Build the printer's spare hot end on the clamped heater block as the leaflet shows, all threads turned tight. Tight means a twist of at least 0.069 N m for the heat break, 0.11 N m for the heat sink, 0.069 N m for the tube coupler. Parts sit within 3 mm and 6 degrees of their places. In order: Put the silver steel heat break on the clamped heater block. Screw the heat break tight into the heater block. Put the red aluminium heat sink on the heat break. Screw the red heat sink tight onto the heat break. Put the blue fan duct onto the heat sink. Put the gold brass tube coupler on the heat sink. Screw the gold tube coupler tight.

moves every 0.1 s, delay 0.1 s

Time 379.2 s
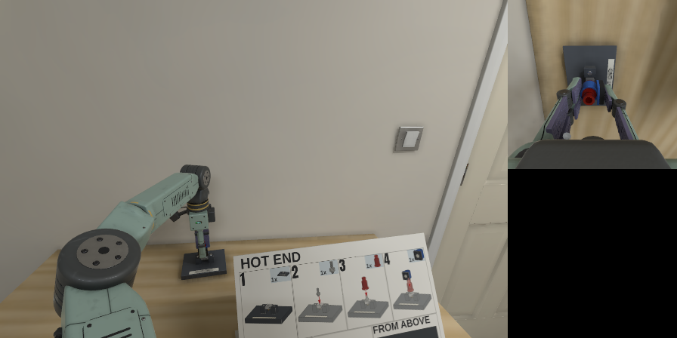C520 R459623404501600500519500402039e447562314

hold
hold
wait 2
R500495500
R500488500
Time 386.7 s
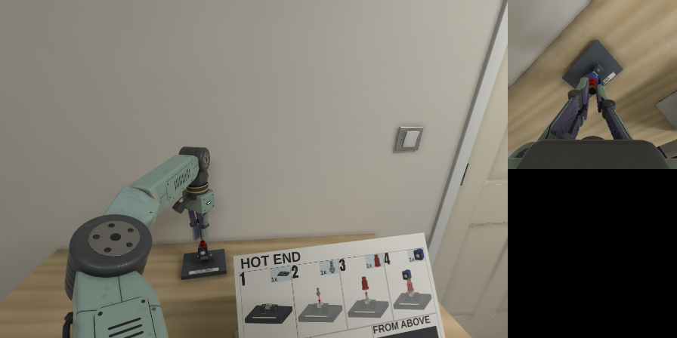C520 R459610405500600500583500444012e451556315

R500507500
R500505500
R500503500
hold
hold
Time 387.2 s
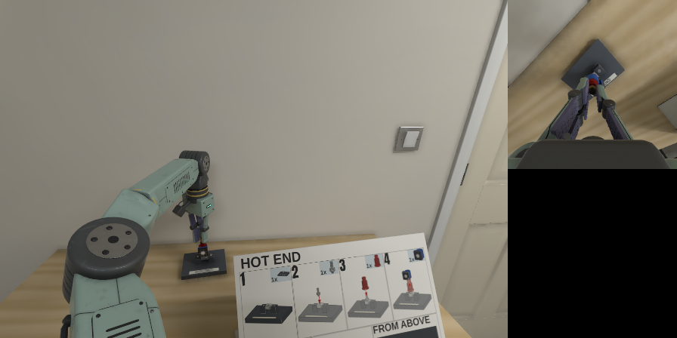C520 R459612405501600500583500444012e451557315

R500502500500522500500
R500502500500544500500
R500502500500554500500
R500502500500555500500
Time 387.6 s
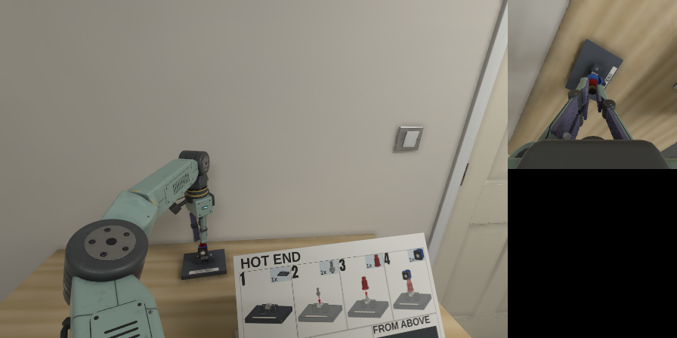C520 R459612405501600500554500416012e450558315

R500502500500555500500
R501502500500556500500
R501502500500555500500
R500502500500555500500
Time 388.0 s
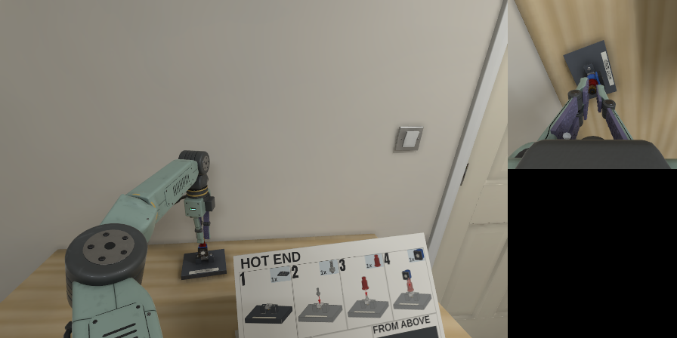C520 R459612405501600500477500403012e450560316

R500502500500555500500
R500502500500554500500
R500502500500555500500
R500502500500555500500
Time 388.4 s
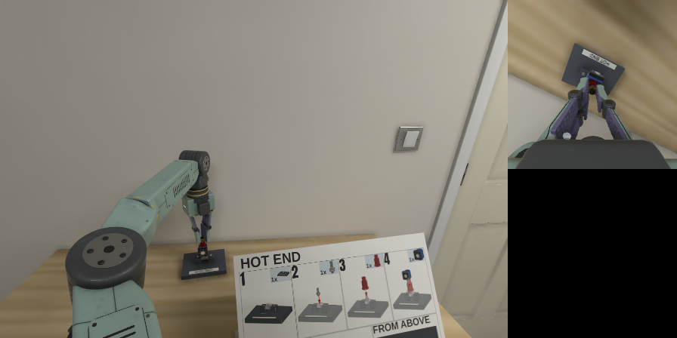C520 R459612405500600500413500450012e449562316

R500502500500554500500
R500502500500555500500
R500502500500555500500
R500502500500555500500
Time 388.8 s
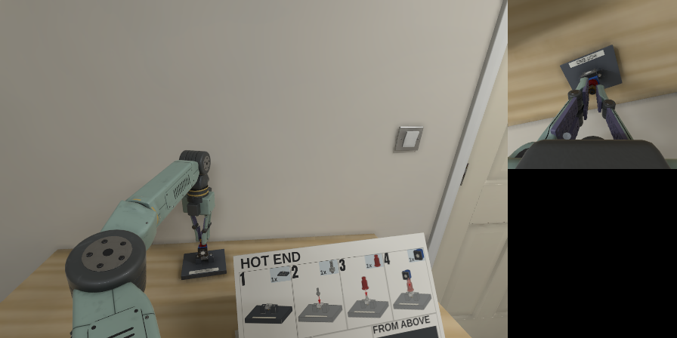C520 R459613405500600500404500527012e449564316

R500502500500554500500
R500502500500556500500
R500502500500554500500
R500502500500556500500
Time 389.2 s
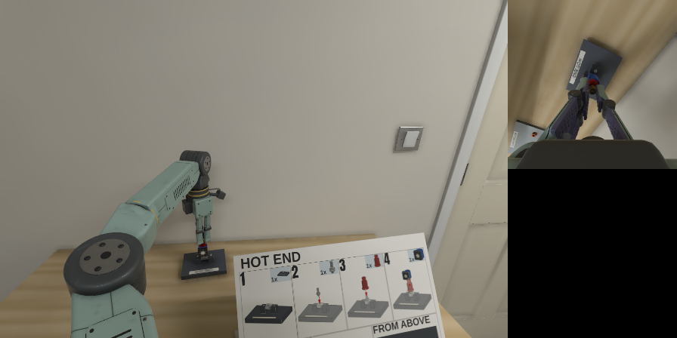C520 R459613405500600500453500588012e449565317

R500502500500555500500
R500502500500555500500
R500502500500555500500
R500502500500554500500
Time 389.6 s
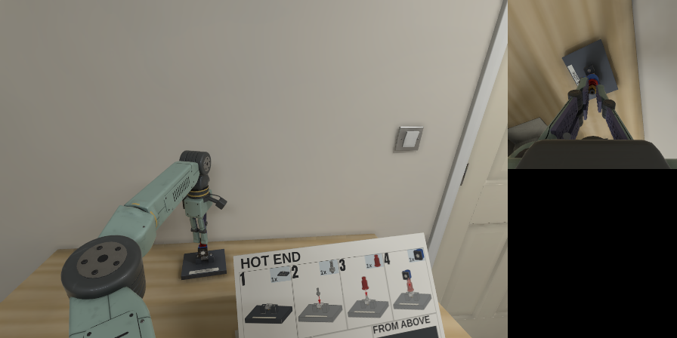C520 R459613405500600500531500595012e448566316

R500502500500554500500
R500502500500555500500
R500502500500555500500
R500502500500551500500
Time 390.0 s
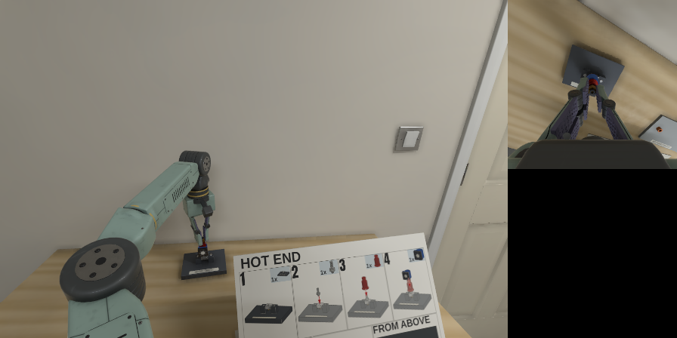C520 R459613405500600501589500545012e448567316

R500502500500533500500
R500502500500513500500
hold
hold
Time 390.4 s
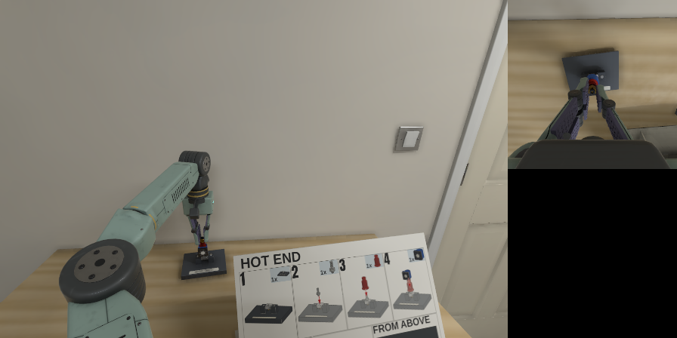C520 R459613405500600501600500507012e447568316

R500502500500500500512
hold
hold
hold
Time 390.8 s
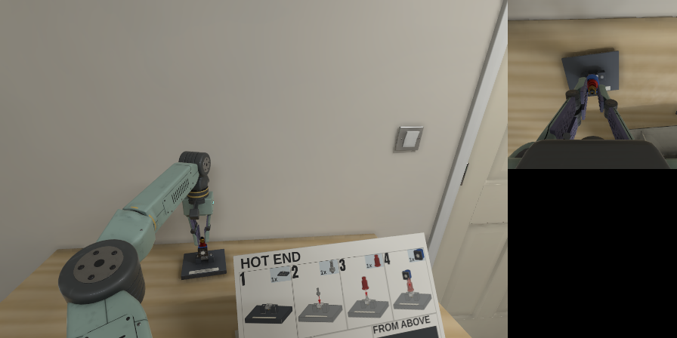C520 R459613405500600501600500507021e447568316

R500499500500496500500
R500500500500478500500
R500500500500458500500
R500500500500447500500
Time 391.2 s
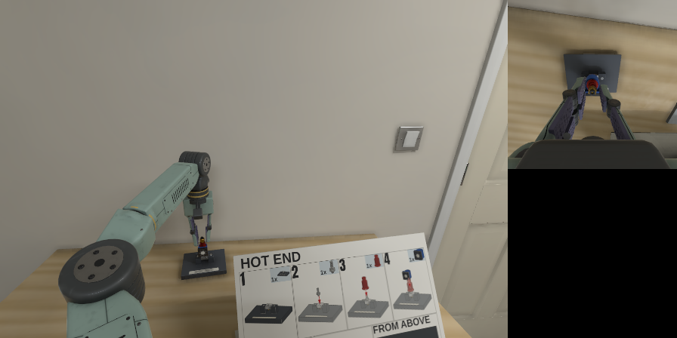C520 R459613405500600501596500528024e447568316

R500500500500446500500
R500500501500445500500
R500499501500445500500
R500499500500446500500
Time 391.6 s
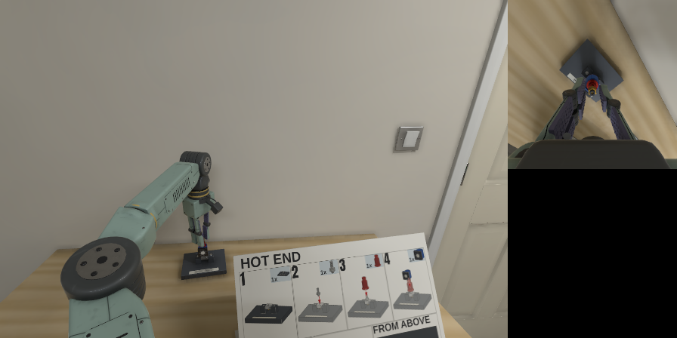C520 R459613405499600500545500589024e448567316

R500500499500447500500
R500500500501447500500
R500500500501447500500
R499500500500445500500
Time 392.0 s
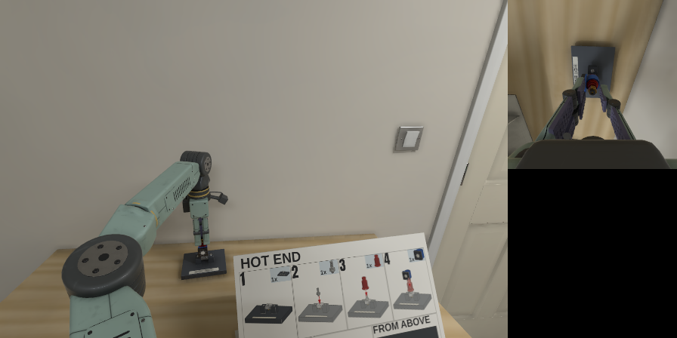C520 R459613405499600500468499595024e448566316

R500500500500446499500
R500500500500446500500
R500500500500446500500
R500500500500445500500
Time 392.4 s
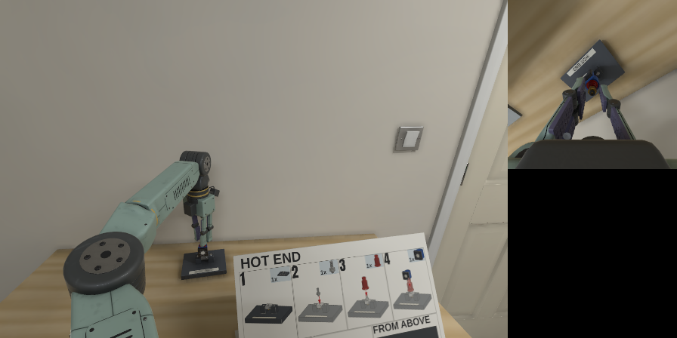C520 R459613405499600499409500542024e449565316

R500499500500447500500
R500499500500446500500
R500500500500446500500
R500500500500446500500
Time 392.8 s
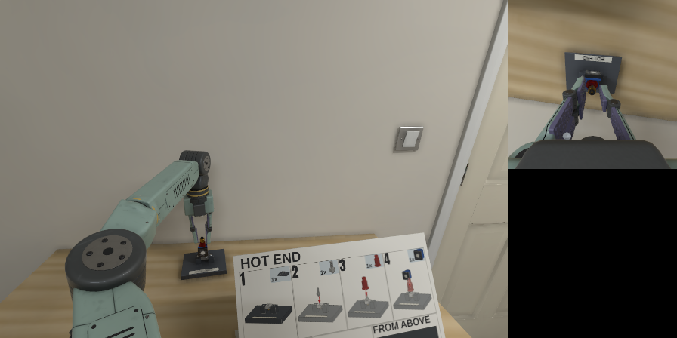C520 R459613405500600499407500464024e449563316

R500500500500446500500
R501500500500446500500
R501500499500445500500
R500499500500445500500
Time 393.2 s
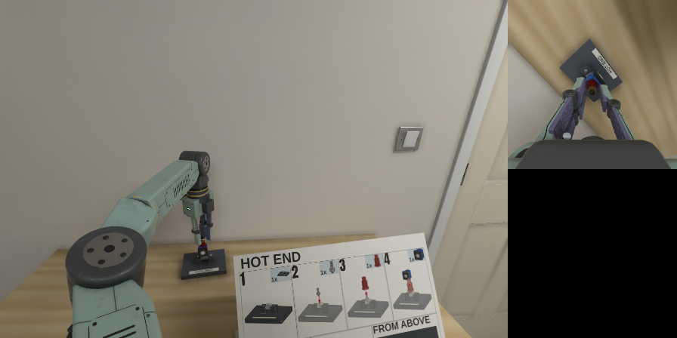C520 R459613405500600499460500408024e449562316

R500500500500445500500
R500500500500446500500
R500500500500451500476
R500500500500468500500
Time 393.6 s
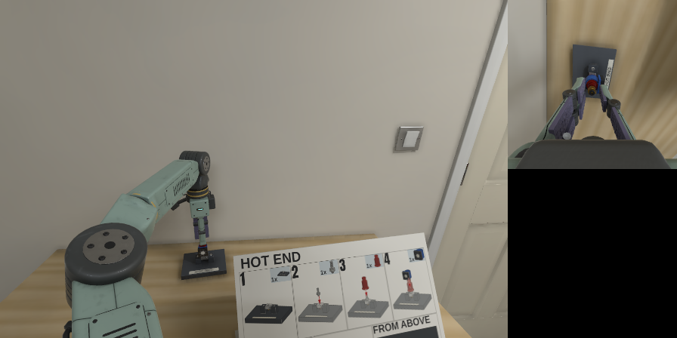C520 R459613405501600500538500407024e450560315

R500500500500487500500
R500500500
hold
hold
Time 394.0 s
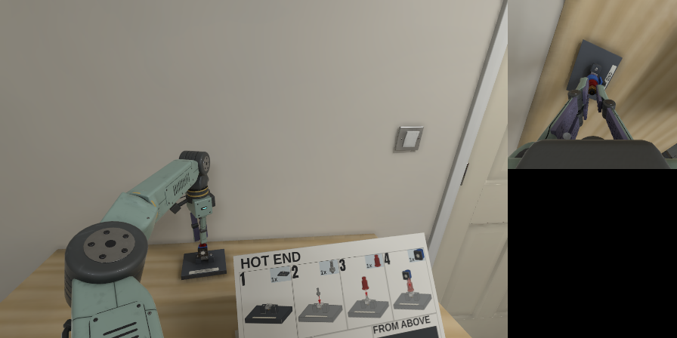C520 R459613405501600500556500417012e450559315

R500500500500523500500
R500500500500546500500
R500500500500556500500
R500500500500556500500
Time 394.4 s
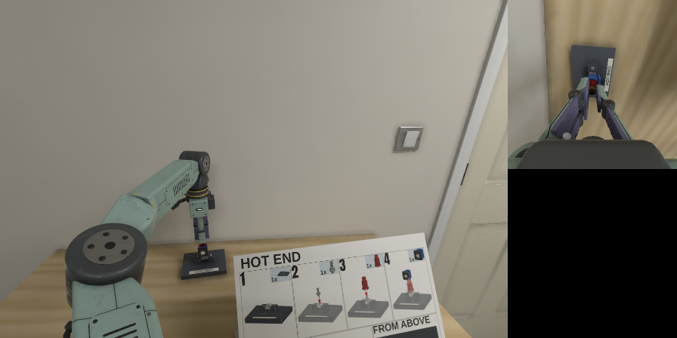C520 R459613405500600500515500401011e450560315

R500500500500556500500
R500500500500556500500
R500500500500556500500
R500500500500556500500
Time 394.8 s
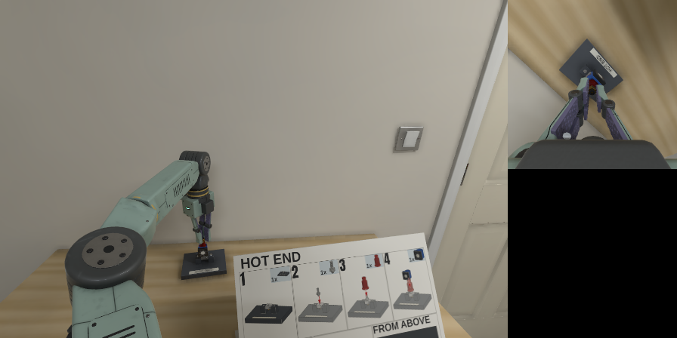C520 R459613405500600499437499422011e449562316

R500500500500556500500
R500500500500557500500
R500500500500557500500
R500500500500557500500
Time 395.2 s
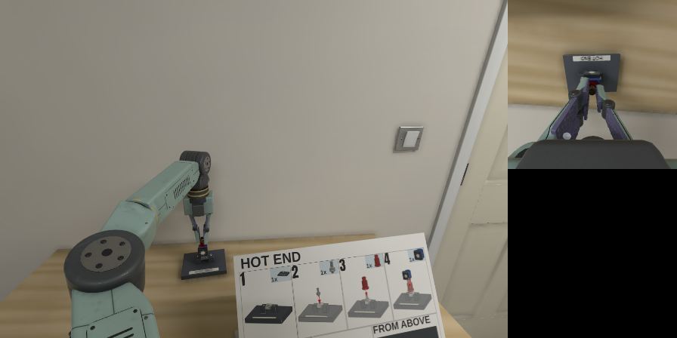C520 R459613405500600500400500494011e449564316

R500500500500556500500
R500500500500556500500
R500500500500556500500
R500500500500556500500
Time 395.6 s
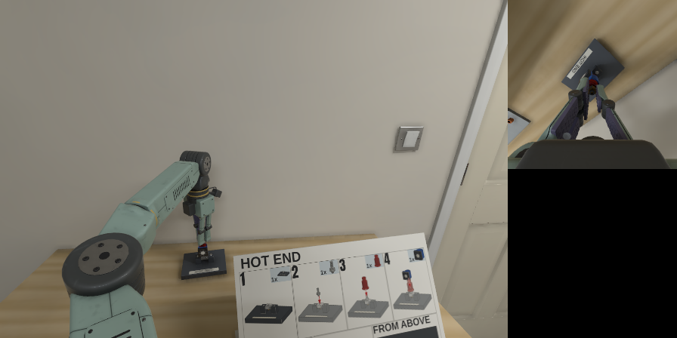C520 R459613405499600500429499570011e448565316

R500500500500556500500
R500500500500556500500
R500500500500557500500
R500500500500557500500
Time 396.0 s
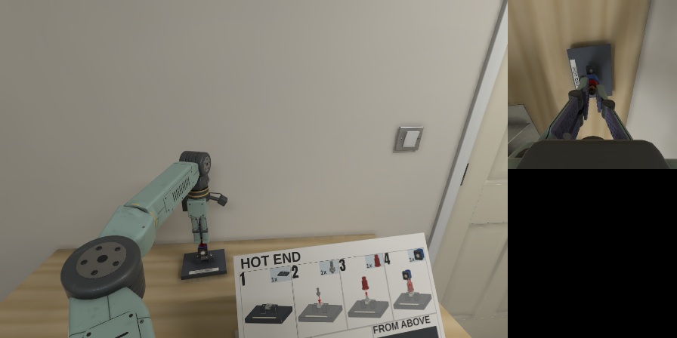C520 R459613405500600500504500600011e448566316

R500500499500556501500
R500500499500556501500
R500500500500556500500
R500500500499555500500
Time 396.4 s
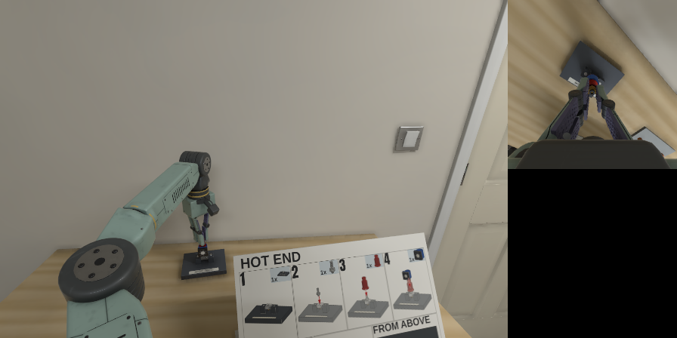C520 R459613405500600501576500565011e447567316

R500500500500544500500
R500500499500530500500
R500500500500519500500
R500500500500510500513
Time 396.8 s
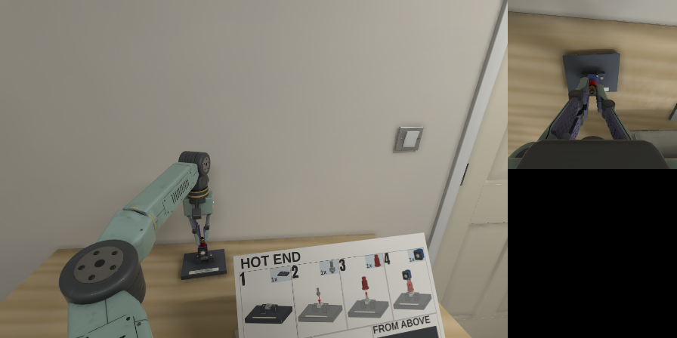C520 R459613405500600501599500512011e447568316

R500500500500504500500
R500500500500502500500
hold
hold
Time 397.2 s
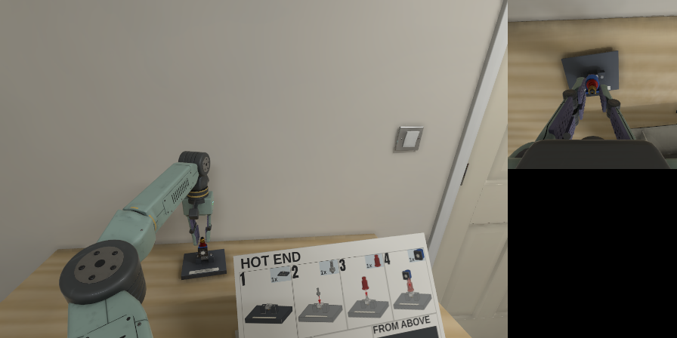C520 R459613405500600501600500505024e447568316

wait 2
R500499500500478500500
R500499500500455500500
R500500500500446500500
R500501500500446500500
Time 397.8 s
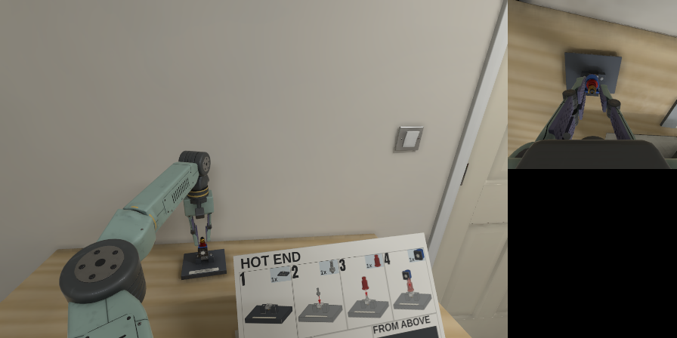C520 R459613405500600501593500536024e447568316

R500500500500445500500
R500500500500446500500
R500500500500446500500
R500500500500446500500
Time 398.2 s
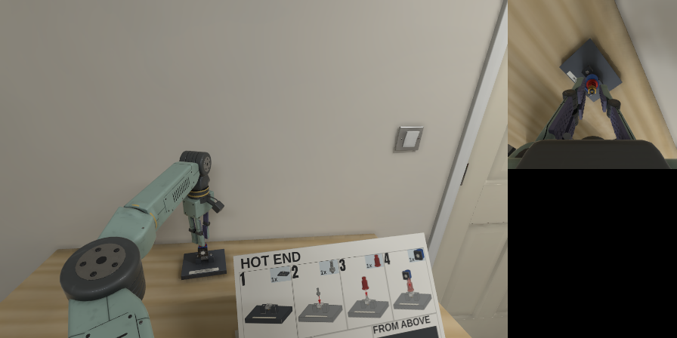C520 R459613405499600501539500592024e448567316

R500500500500446500500
R499500500500445500500
R499500500500445500500
R500500500500446500500
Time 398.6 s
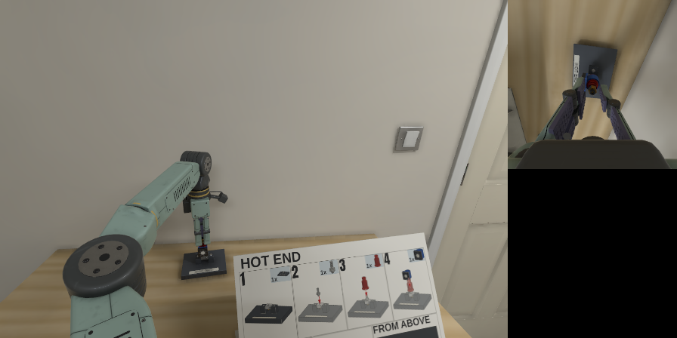C520 R459613405499600500460500592024e448566317

R501500500500447500500
R500500500501446500500
R500500500501445500500
R500500499500445500500
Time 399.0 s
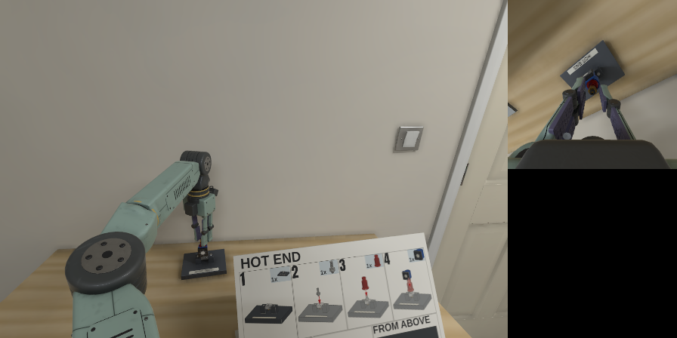C520 R459613405499600500406500535024e449565316

R500499499500447500500
R500499500500446500500
R500500500500445500500
R500501500500446499500
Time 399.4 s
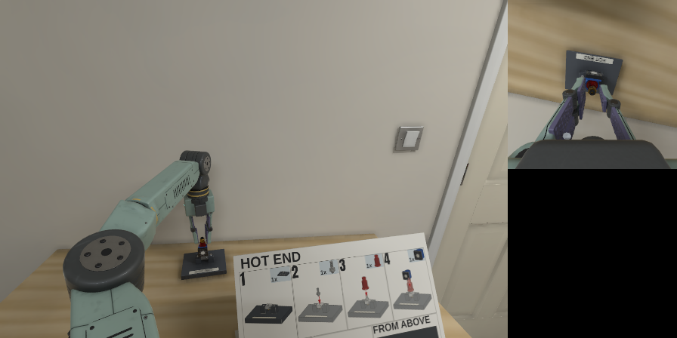C520 R459613405500600499410499456024e449563316

R500500500500446500500
R500500500500446500500
R501500500500446500500
R500500500500447500500
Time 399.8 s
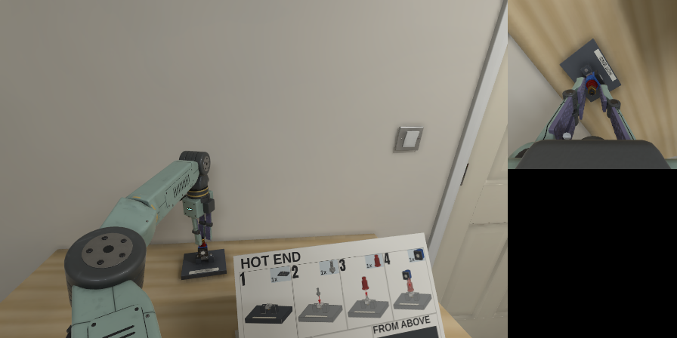C520 R459613405500600500470500405024e449562316

R500500500500446500500
R500500500500451500476
R500500500500468500500
R500500500500488500500
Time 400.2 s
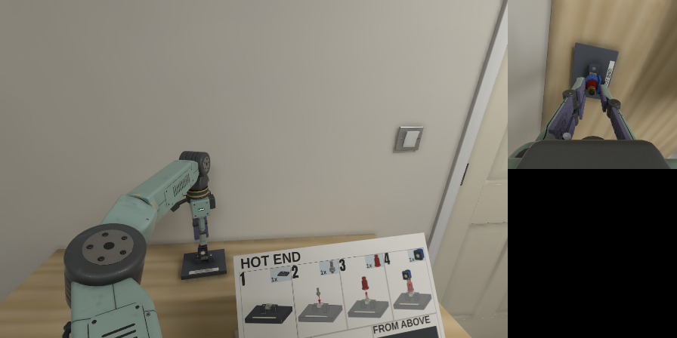C520 R459613405500600500545500411024e449560315

hold
R500499500500500500500
hold
hold
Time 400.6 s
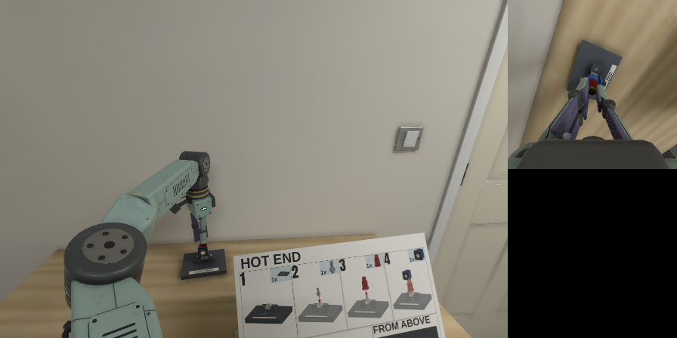C520 R459613405500600500554500416012e450560315

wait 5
R500498500
hold
hold
R500498500500523500500
